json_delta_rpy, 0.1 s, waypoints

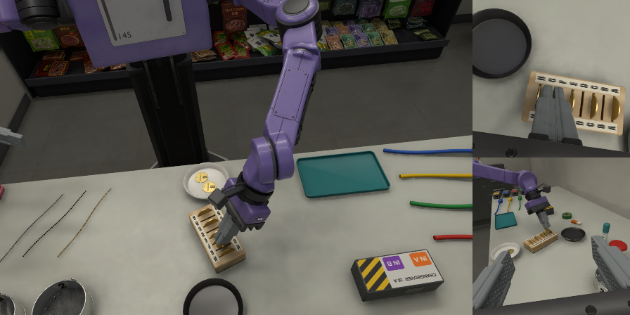R 499 -299 249, 46 87 -18, 89 -45 12, 94. L 665 73 72, 13 -50 -86, -97 -24 -1, 1. Camera 1004 46 692, -65 12 -75, 24 97 -5

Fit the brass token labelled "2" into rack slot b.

{"right": {"position": {"x": -0.1, "y": 0.1, "z": 0.2}}, "left": {"position": {"x": -21.5, "y": -5.7, "z": 22.2}, "grip": 0.00}}
